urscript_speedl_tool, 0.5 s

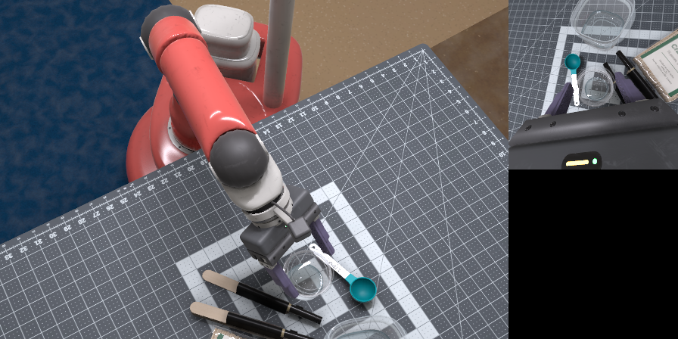R 109 973 338, 48 78 -41, -64 0 -77, 77. Camera 1836, 3 89 46, 100 -3 0

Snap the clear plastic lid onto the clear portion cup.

speedl(in_tool([-0.009, -0.002, 0.007, 0.00, 0.00, 0.00]), a=5)
rq_move(89)
